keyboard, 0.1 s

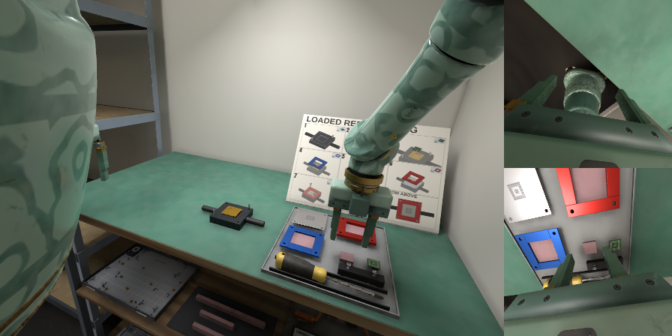R 226 311 441, -1 100 0, 94 1 -33, 54. L -408 238 541, 0 100 0, 99 0 11, 110. Base. Camera 1190, 2 35 94, 100 -5 0

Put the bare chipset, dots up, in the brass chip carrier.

R> d12 f1 s7
